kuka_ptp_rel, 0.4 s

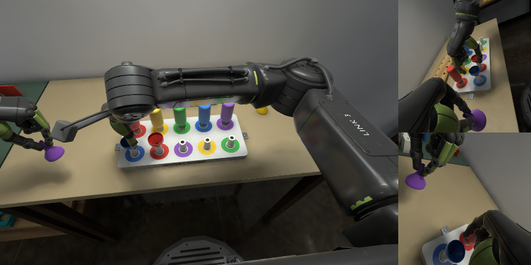R joints 84 4 -81 106 53 -84 66, 392 144 102, -2 1 -100, 82 57 -1, 33, tips 15 13 124, 15 78 126, 7 44 65, -10 42 58, -22 41 52. L joints 26 79 -12 110 117 -79 -34, 366 312 133, -12 -15 -98, -47 88 -7, 0, tips 15 -37 124, 17 -55 125, 6 -44 63, -10 -42 56, -22 -41 51. Torso joints 345. Base. Camera 96 -5 485, 60 -6 -80, -10 -99 0

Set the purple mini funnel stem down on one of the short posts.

R: PTP_REL {A1 2.23, A2 5.36, A3 8.32, A4 2.54, A5 6.93, A6 -0.46, A7 2.14}
R: GRIP(40.5)
R: SET_thumb({thumb_x -0.1, thumb_y 1.2, thumb_z 0.1})
R: SET_index({index_x 0.0, index_y 1.1, index_z 0.0})
R: SET_middle({middle_x 0.0, middle_y -0.3, middle_z 5.0})
R: SET_ring({ring_x 0.1, ring_y -2.7, ring_z 3.5})
R: SET_little({little_x 0.9, little_y -0.6, little_z 4.8})
L: PTP_REL {A1 9.67, A2 -5.21, A3 -2.99, A4 -2.83, A5 2.87, A6 -2.33, A7 18.44}
L: GRIP(0.4)
SET_torso({t1 -1.6})
